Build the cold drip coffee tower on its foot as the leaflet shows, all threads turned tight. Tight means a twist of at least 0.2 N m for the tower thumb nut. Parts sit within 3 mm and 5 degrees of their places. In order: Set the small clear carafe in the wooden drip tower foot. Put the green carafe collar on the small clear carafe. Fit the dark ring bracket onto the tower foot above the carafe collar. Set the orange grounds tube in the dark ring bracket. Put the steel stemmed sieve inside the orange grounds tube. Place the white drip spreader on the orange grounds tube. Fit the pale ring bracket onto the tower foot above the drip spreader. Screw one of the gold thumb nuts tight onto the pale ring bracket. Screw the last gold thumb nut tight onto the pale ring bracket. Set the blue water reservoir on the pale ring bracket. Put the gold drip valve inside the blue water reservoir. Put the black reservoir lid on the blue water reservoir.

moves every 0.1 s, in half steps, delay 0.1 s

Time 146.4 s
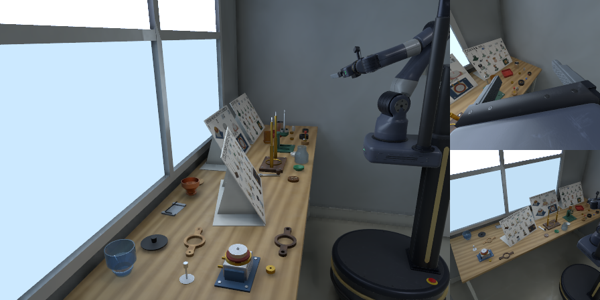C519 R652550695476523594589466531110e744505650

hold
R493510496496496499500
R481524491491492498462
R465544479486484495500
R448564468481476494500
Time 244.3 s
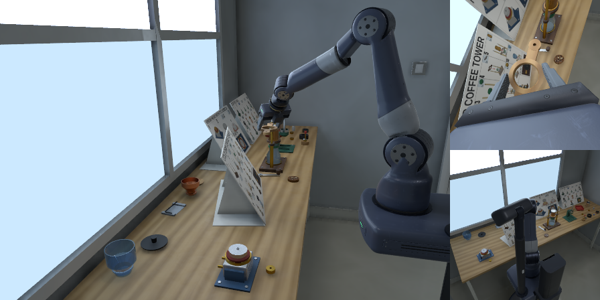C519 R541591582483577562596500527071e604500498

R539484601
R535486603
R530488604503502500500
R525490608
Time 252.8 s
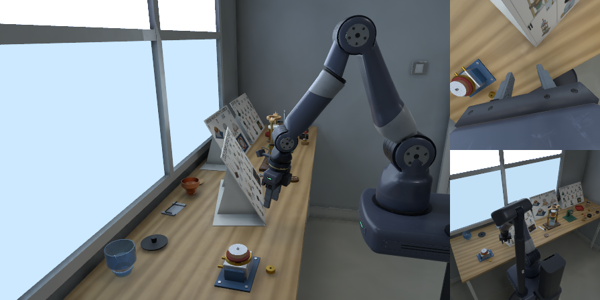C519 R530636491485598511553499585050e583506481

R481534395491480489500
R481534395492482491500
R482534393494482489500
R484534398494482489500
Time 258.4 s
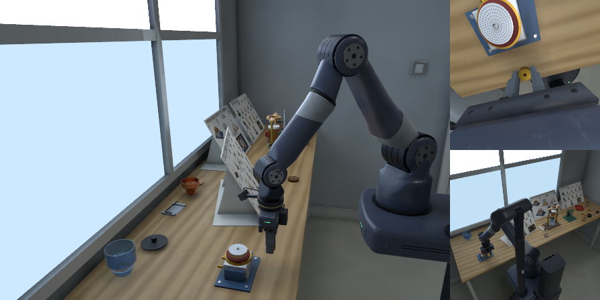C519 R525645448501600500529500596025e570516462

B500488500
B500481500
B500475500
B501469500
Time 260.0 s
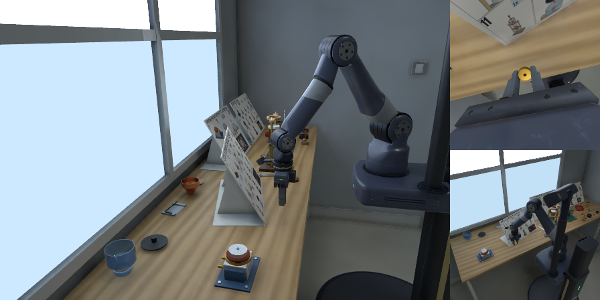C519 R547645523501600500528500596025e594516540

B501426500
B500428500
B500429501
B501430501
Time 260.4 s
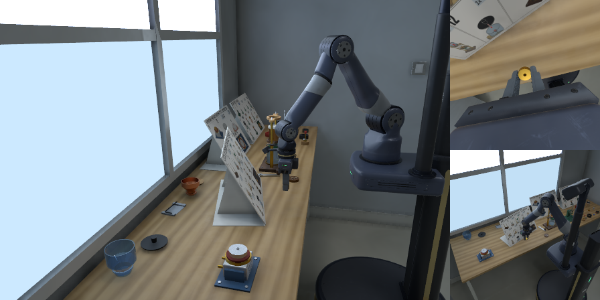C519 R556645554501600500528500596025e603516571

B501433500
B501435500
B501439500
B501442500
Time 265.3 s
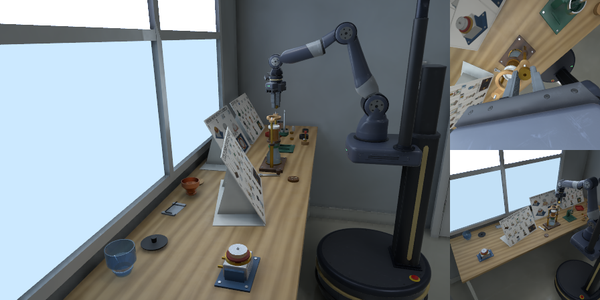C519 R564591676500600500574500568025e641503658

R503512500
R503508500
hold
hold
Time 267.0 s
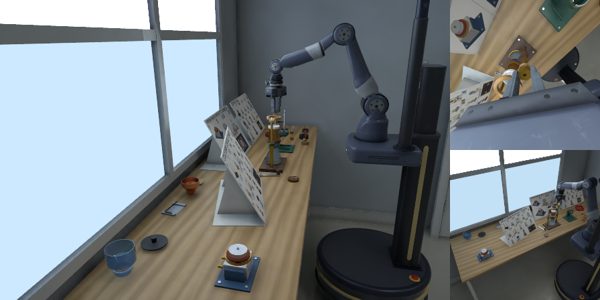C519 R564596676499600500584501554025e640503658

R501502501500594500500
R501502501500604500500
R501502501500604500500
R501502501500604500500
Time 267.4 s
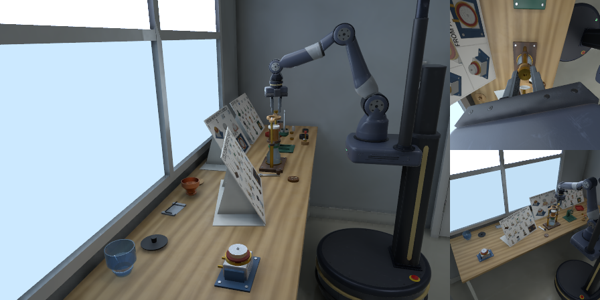C519 R564596676500600500599500484025e640504658

R501502501500606500500
R501502501500606500500
R503502500500604500500
R503502500500604500500
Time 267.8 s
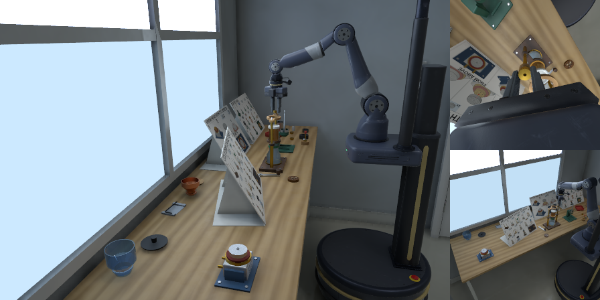C519 R564596676499600500559500419025e640504658

R503502500500606500500
R503502500500606500500
R503502500500604500500
R503502500500606500500
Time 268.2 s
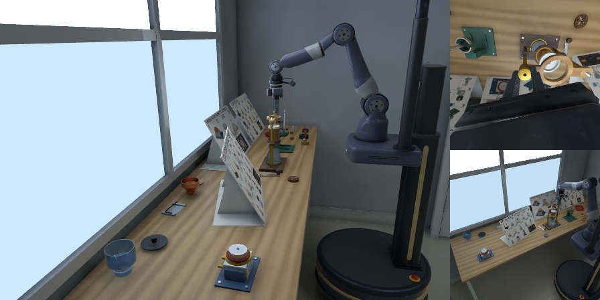C519 R564596676499600500485499401025e640504658

R503502500500606500500
R503502500500604500500
R503502500500606500500
R503502500500606500500
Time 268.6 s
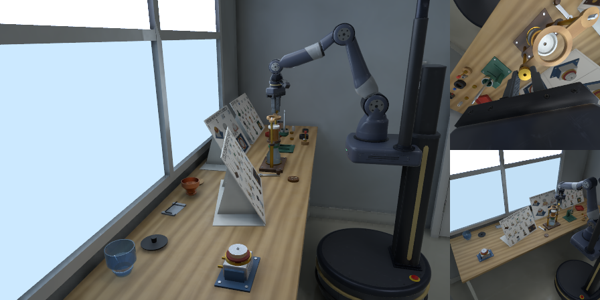C519 R564596676499600500420499441025e640504658

R503502500500606500500
R503502500500604500500
R503502500500604500500
R503502500500606500500
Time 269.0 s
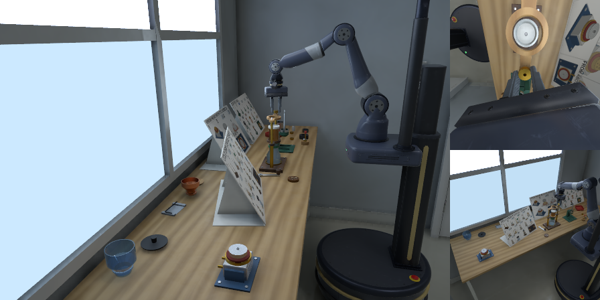C519 R564596676499600500401500515025e640504658

R501502499500604500500
R501502499500604500500
R501502499500606500500
R501502499500606500500
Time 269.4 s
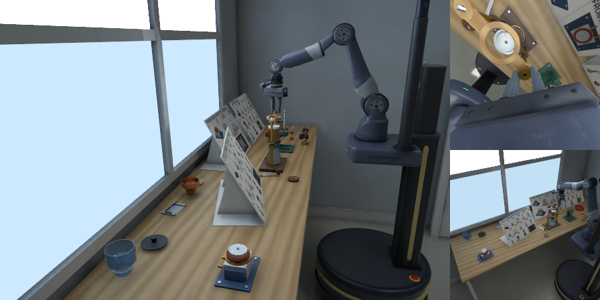C519 R564596676500600500440500580025e640504658

R501502499500600500500
R501502499500586500500
R500502500500564500500
R501502501500536500500
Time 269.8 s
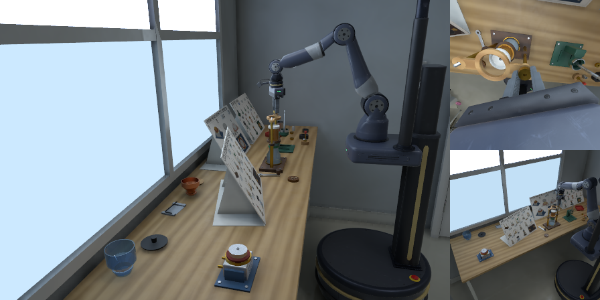C519 R564596676500600500494500600025e640504658

hold
hold
R500502500500500500513
hold
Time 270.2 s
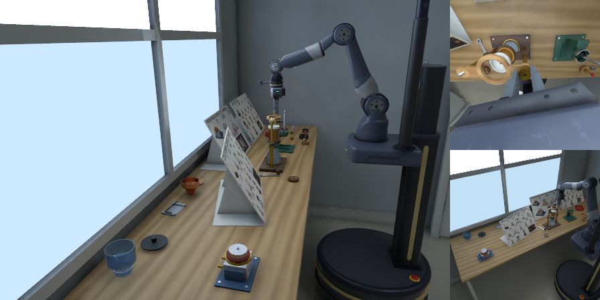C519 R564597676500600500504500600028e640504658

hold
hold
R503498500500496500500
R503498500500476500500
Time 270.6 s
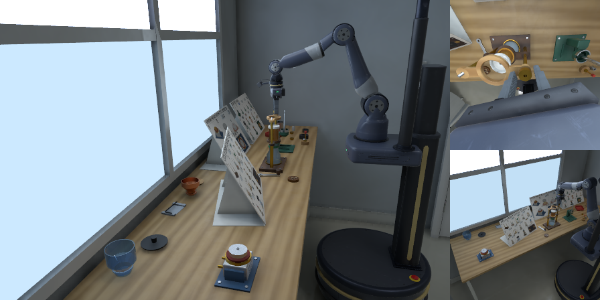C519 R564597676500600500503500600038e639504658

R503500500500448500500
R501500501499420501500
R501498501499400501500
R501498501500392500500
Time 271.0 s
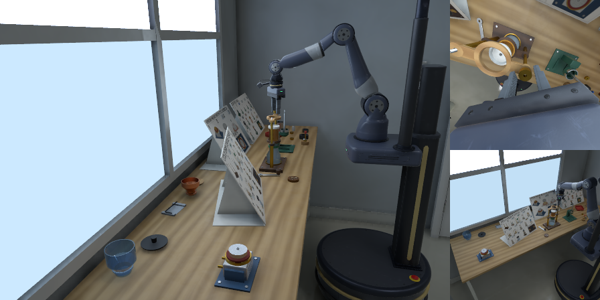C519 R564597676499600499449500586038e640504658

R503498500500390500500
R503500500500392500500
R501498501500392500500
R501498501500390500500
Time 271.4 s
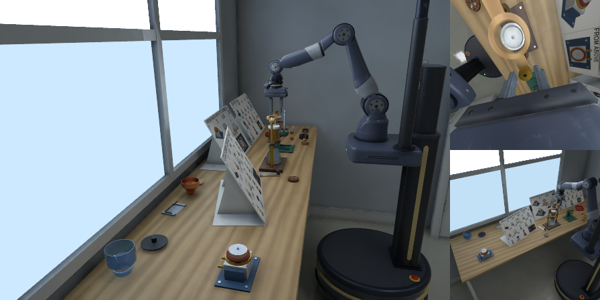C519 R564597676500600499402500521038e639504658

R503500500500390500500
R503500500500390500500
R501498501499388501500
R501498501499390501500
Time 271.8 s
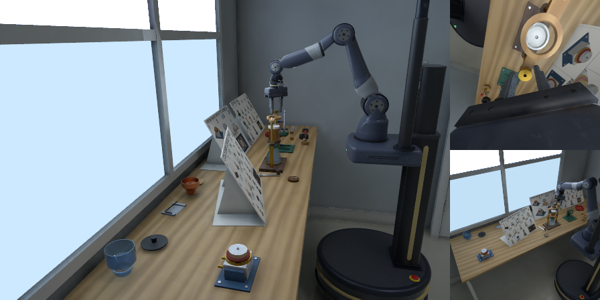C519 R564597676499600499419499441038e640504658

R501498501500390500500
R503498500500390500500
R503500500500390500500
R501500501500388500500
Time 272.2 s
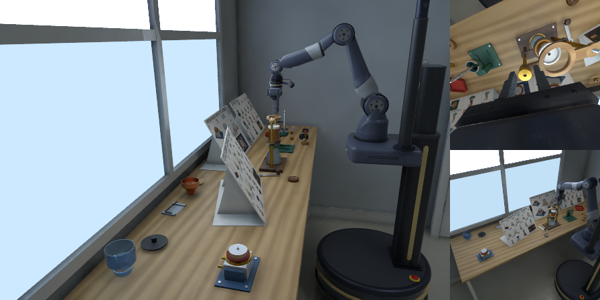C519 R564597676500600499488499401038e640504658

R500498500500388500500
R501498501500390500500
R503498500500390500500
R503498500500390500500
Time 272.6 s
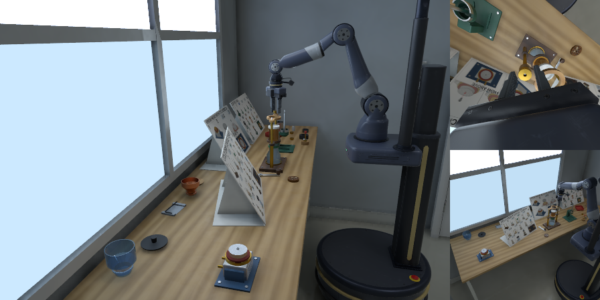C519 R564597676500600499566499425038e639504658

R503498500499390501500
R501500501499390501500
R501500501501390501500
R501498501501390501500
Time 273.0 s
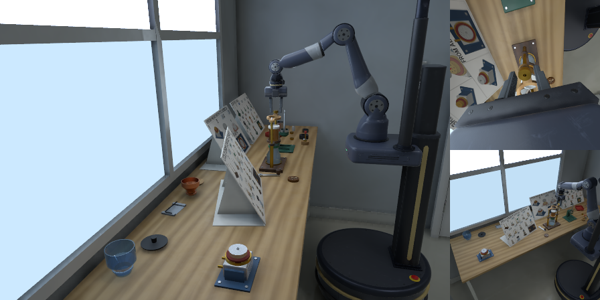C519 R564597676500600499600500499038e639504658

R503498500500390500500
R501498501500390500500
R500500500500392500500
R503498500499408501500
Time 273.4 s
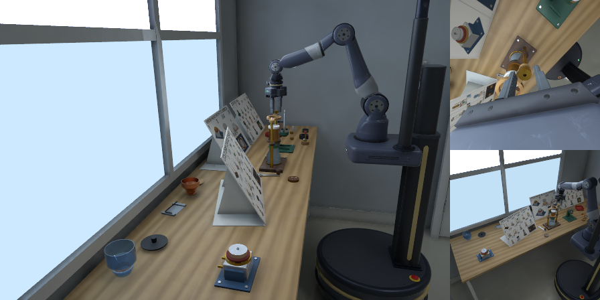C519 R564596676500600500576500565038e640504658

R503498500499434501500
R501498501500464500500
hold
hold
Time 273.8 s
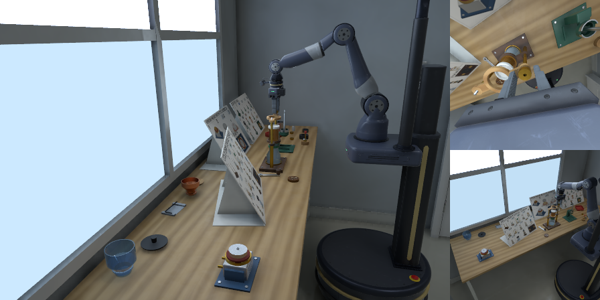C519 R564596676500600499543501590038e639504658

R503500500500500500462
hold
hold
hold
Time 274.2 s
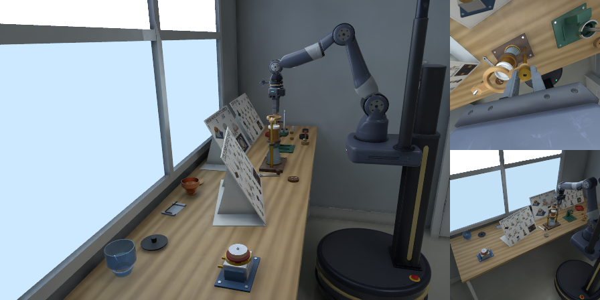C519 R564597676500600499543501590025e639504658

R501498501500504500500
R501498501500526500500
R501498501500552500500
R501498501500580500500
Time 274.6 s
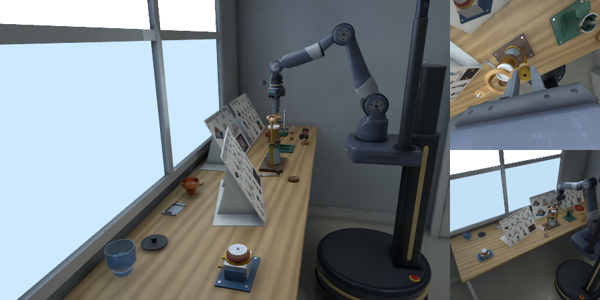C519 R564597676500600499555501584024e639504658

R501498501500600500500
R501498501500610500500
R501498501500610500500
R501498501500610500500
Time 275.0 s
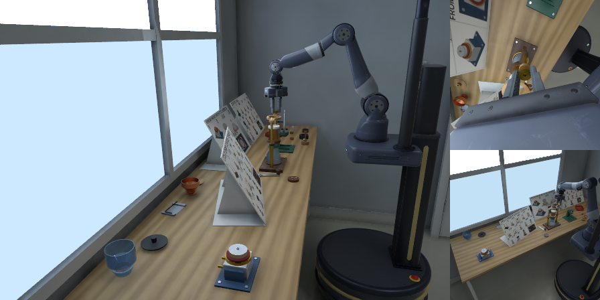C519 R564597676500600499599501514024e640504658

R501498501500610500500
R501498501500610500500
R501498501500610500500
R503498500500610500500
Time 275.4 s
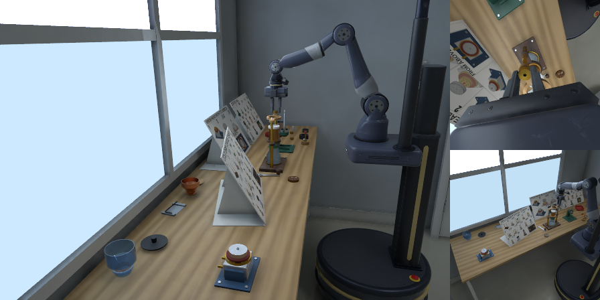C519 R564597676499600499578500437024e640504658

R503498500500612500500
R503498500499612499500
R503498500499612499500
R503498500500612500500
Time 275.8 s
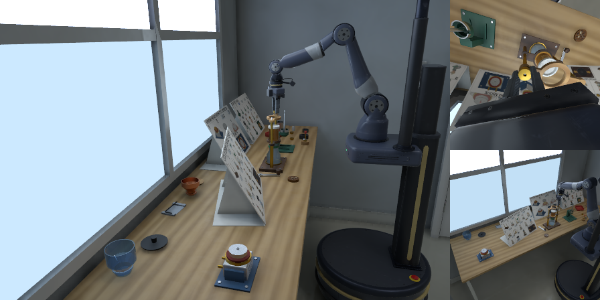C519 R564597676499600499505499400024e640504658

R503498500499612499500
R503498500499610499500
R503498500500610500500
R503498500500610500500
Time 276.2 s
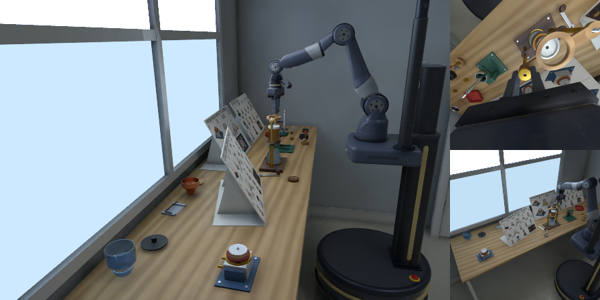C519 R564597676499600499437499422024e639504658

R503498500500612500500
R503498500500610500500
R503498500500612500500
R503498500500612500500
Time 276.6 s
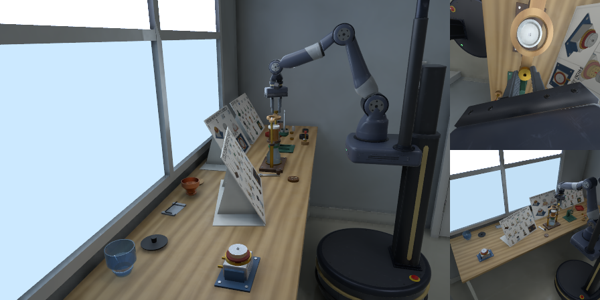C519 R564597676499600500400499505024e640504658

R503498500500610500500
R503500500500612500500
R501500499500612500500
R501500499499610499500
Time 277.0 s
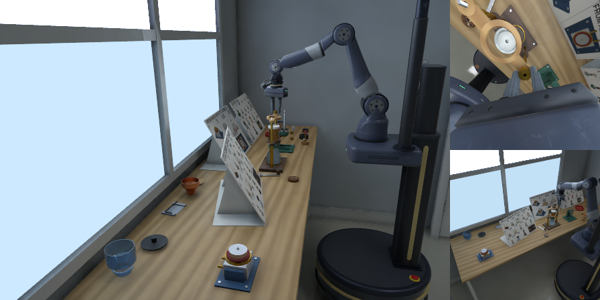C519 R564597676500600500436500577024e640504658

R501500499500608500500
R503500500500590500500
R501498501500566500500
R501498501500538500500
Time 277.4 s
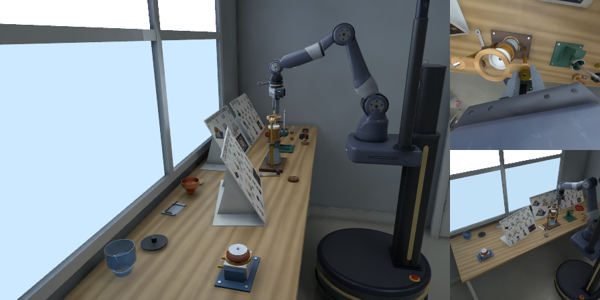C519 R564597676500600500498500600024e640504658

hold
hold
R500498500500500500513
hold
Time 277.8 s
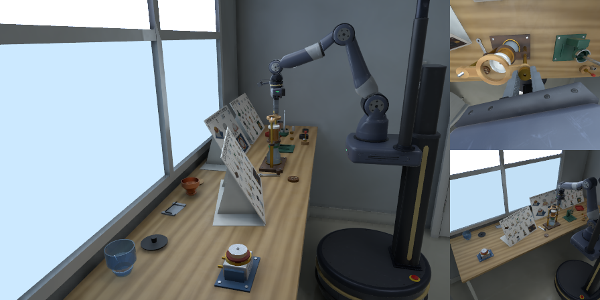C519 R564597676500600500504500600028e639504658

R503500500
hold
R503498500500496500500
R501498501500474500500
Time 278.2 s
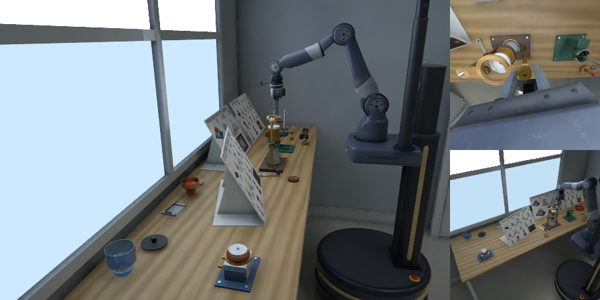C519 R564597676500600500504500600037e639504658

R501498501499448501500
R501500501499420501500
R503500500500400500500
R503500500500392500500
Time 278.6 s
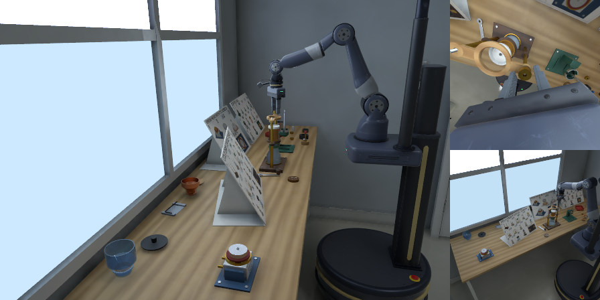C519 R564597676499600499458500591037e640504658

R501498501500390500500
R501498501500388500500
R501498501500388500500
R503500500500390500500
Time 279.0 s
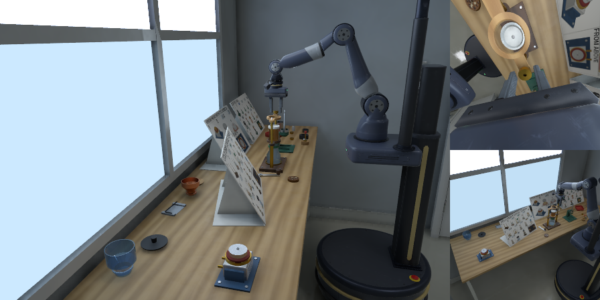C519 R564597676500600499402500521037e639504658

R503500500499390501500
R500498500499392501500
R501498501500390500500
R503500500500390500500
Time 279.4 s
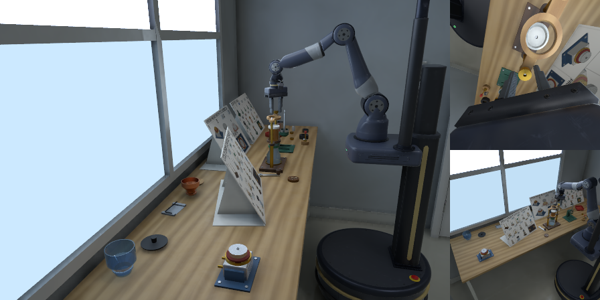C519 R564597676499600499419499441037e639504658

R503500500500390500500
R501498501500390500500
R501498501500388500500
R501498501500390500500
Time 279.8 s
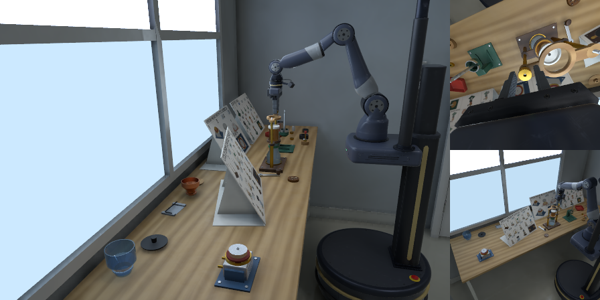C519 R564597676500600499489499401037e639504658

R503498500500390500500
R503500500499392501500
R501500501499390501500
R501498501501390501500
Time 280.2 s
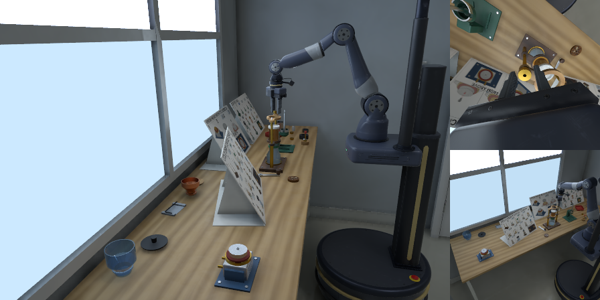C519 R564597676500600499558499418037e639504658

R500498500501388501500
R501498499500390500500
R503500500500390500500
R501500501500388500500
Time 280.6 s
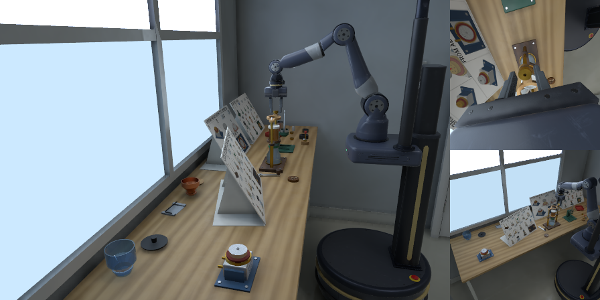C519 R564597676500600499599500488037e639504658

R501498501500388500500
R501498501500390500500
R503498500499392501500
R503500500499410501500
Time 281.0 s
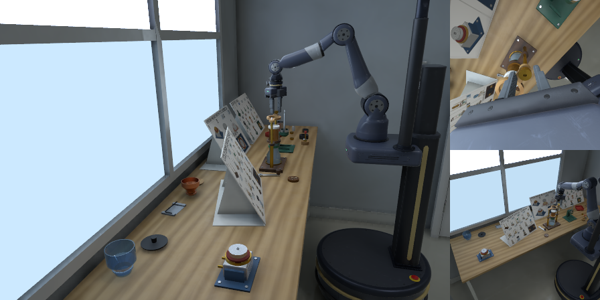C519 R564597676500600499576500566037e639504658

R501500501500434500500
R501498501500462500500
hold
hold
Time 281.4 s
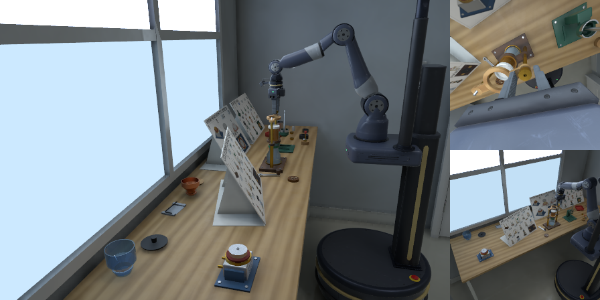C519 R564597676500600499543501590037e639504658

R503500500500500500462
hold
hold
hold
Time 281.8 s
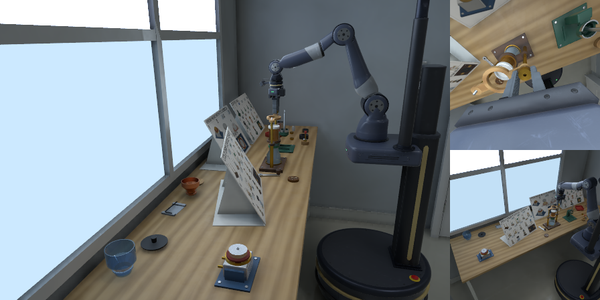C519 R564597676500600499542501591025e639504658

R501498501500506500500
R501498501500526500500
R501498501501552501500
R501498501500580500500
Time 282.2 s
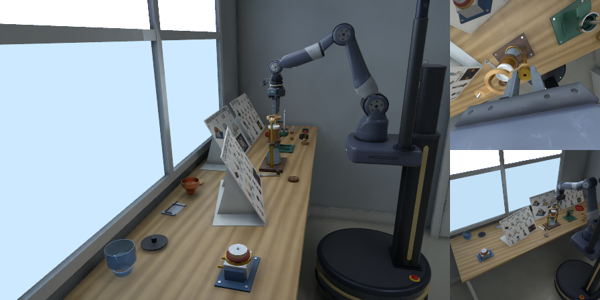C519 R564597676500600499560501580025e639504658

R501498501500600500500
R501498501500608500500
R501498501500612500500
R501498501500610500500
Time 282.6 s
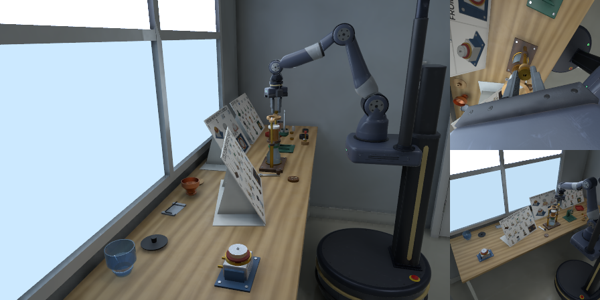C519 R564597676499600499597501525025e639504658

R501498501501612499500
R501498501501610499500
R501498501500610500500
R501498501500612500500
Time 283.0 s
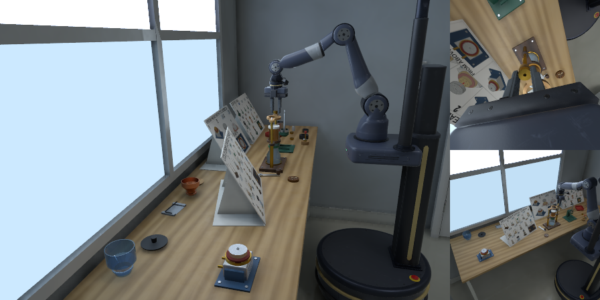C519 R564597676499600499577500436025e639504658

R503498500500610500500
R503498500500610500500
R503498500499610499500
R503498500499612499500
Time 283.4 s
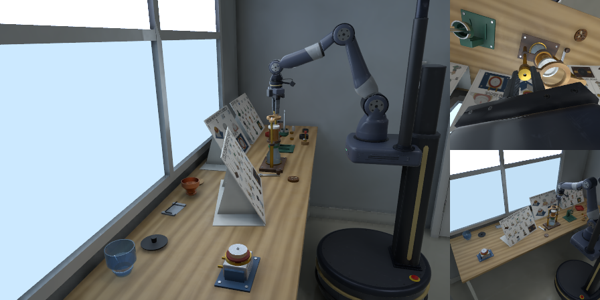C519 R564597676499600500516500401025e639504658

R503500500500612500500
R503500500500610500500
R503500500500612500500
R503500500500610500500
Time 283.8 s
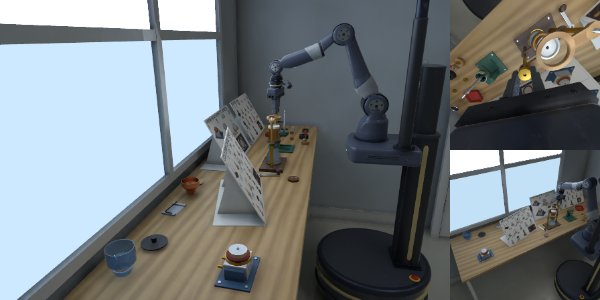C519 R564597676499600500429499430025e639504658

R503500500500610500500
R503500500500612500500
R503500500500612500500
R503500500500612500500
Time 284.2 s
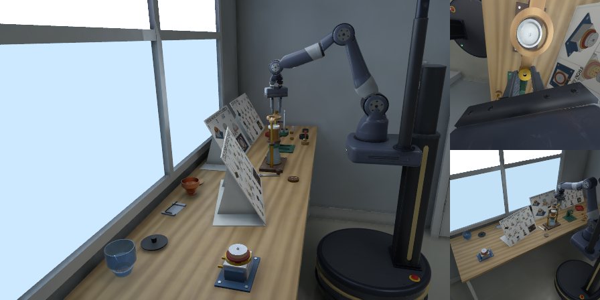C519 R564597676500600500400500505025e639504658

R501500499500612500500
R501500499500612500500
R501500499500610500500
R501500499500610500500
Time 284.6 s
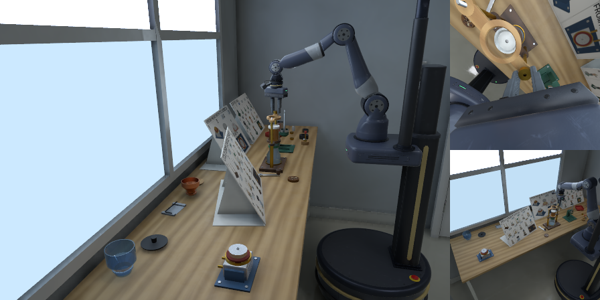C519 R564597676500600500437500578025e639504658

R501500499500606500500
R501500499500592500500
R500500500500566500500
R500500500500536500500
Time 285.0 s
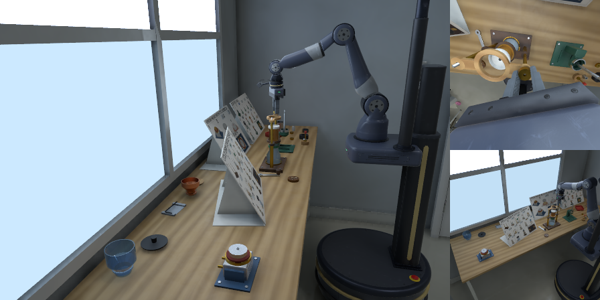C519 R564597676500600500498500600025e639504658

hold
hold
hold
R500500500500500500513
